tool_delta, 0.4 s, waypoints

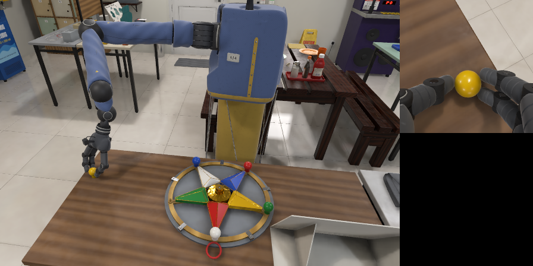R -458 793 843, -29 89 -35, -78 0 63, 33, tips 0 -28 176, 15 27 178, -15 27 178. Base. Camera 830, 1 57 82, 100 -1 0

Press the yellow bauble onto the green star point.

R504474474501500499482t500509497i500491498m500492498 B500500501
